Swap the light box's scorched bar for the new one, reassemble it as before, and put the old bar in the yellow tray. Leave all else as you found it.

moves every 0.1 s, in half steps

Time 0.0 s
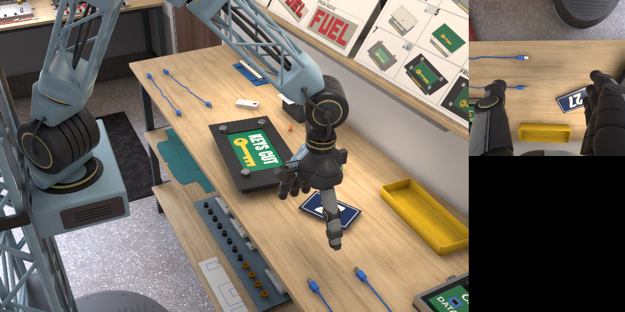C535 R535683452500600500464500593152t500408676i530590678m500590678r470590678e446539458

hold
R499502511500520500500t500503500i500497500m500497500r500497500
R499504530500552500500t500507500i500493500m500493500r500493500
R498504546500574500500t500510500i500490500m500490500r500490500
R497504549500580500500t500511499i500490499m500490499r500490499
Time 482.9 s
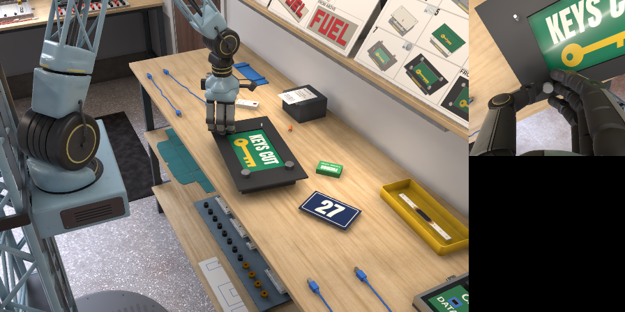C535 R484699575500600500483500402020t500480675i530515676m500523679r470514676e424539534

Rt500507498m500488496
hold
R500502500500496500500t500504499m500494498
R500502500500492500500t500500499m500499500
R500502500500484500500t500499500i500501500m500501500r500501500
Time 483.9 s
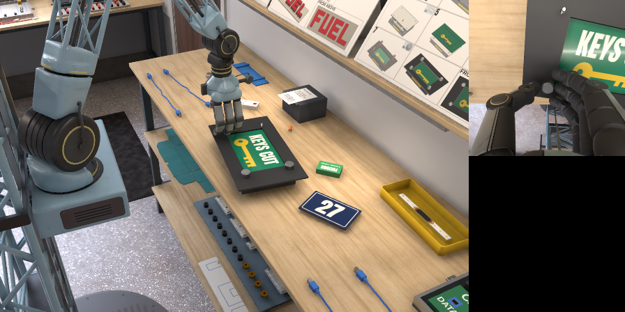C535 R484699575500600500539500408026t500477675i530518676m500526679r470516676e428539531

R498500499500404500500t500493500i500507501m500501499r500508501
R498498499500404500500t500497501i500505501m500499499r500506501
R499498497500404500500
R499500497500404500500i500502501r500502501
R500500500502404501500
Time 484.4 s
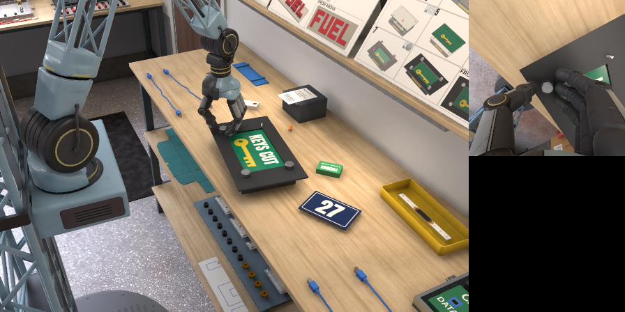C535 R483699575500600499597500475032t500472676i530525678m500527678r470525678e433538525

R500500500502404501500
R499500497500406500500i500501500r500501500
R499500497500406500500
R501500498500404500500
R501500498500404500500
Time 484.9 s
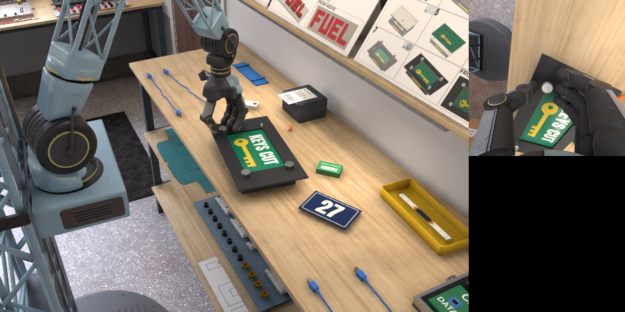C535 R483699574500600500579500561032t500472676i530526678m500527678r470526678e439538518

R501500498500404500500
R501500498500404500500e532506469
R501500498500404500500
R503498499500404500500
R500498500500404500500
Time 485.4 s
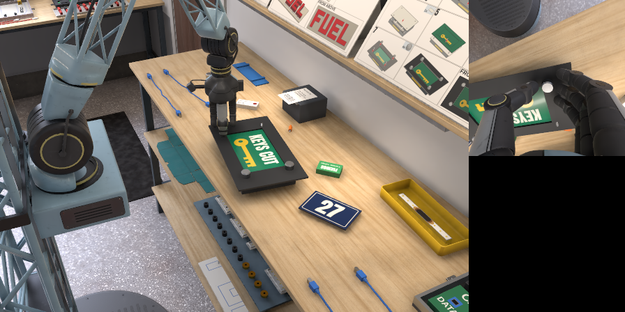C535 R484699574500600500490500600032t500472676i530526678m500527678r470526678e447540511

R503500499499406502500
R503502499499406502500
R502500501500404500500
R500500500500402500500
R502500501502400501500
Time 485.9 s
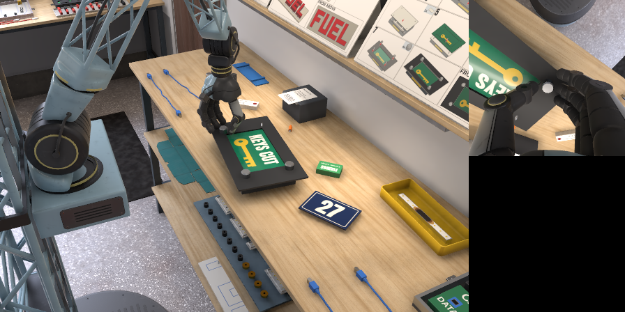C535 R484699574500600499420500560032t500472676i530526678m500527678r470526678e456543503

R502500501502400501500
R500500500500400500500
R500500500500400500500t500503500i500497500m500497500r500497500
R502500501500400500500t500505500i500495500m500495500r500495500
R502500501500408500500t500505500m500495500
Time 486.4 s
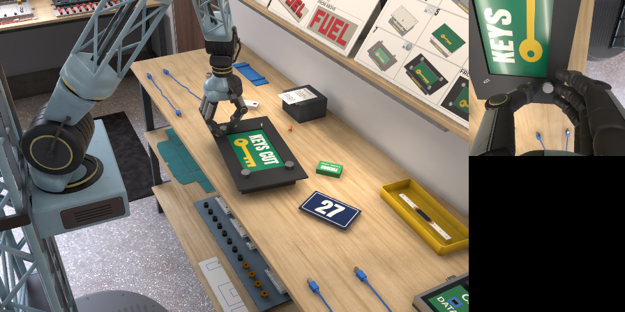C535 R484699574500600500405500470028t500474676i530524678m500525678r470524678e466549494

R499500502500444500500t500505500i500495500m500499500r500495500
R499500502500480500500t500501500i500500499m500499500r500500499
R500500500t500504498i500499499m500496498r500499499
Rt500508497i500498499m500494498r500497499
Rt500510496i500496499m500493498r500496499
